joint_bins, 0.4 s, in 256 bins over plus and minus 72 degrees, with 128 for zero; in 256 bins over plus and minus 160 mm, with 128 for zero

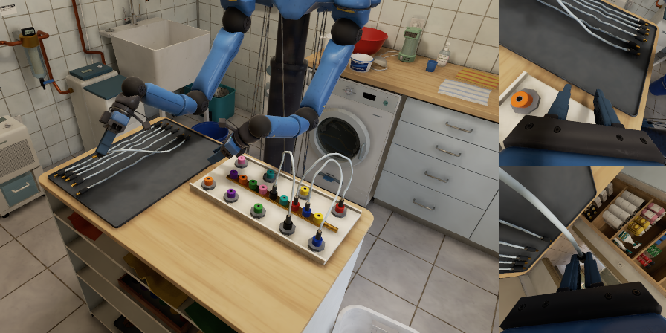R joints 26 37 89 9 -75 32, 720 -496 170, 76 -21 -62, 59 62 51, 13. L joints -29 30 84 40 -93 123, 516 -191 63, -8 -70 -71, -99 11 0, 44. Torso joints 626. Base. Camera 1554 90 820, -79 -12 -60, -18 98 5

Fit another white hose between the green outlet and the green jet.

127 125 155 143 116 191 0 128 128 127 128 129 127 118 128 128 128 128
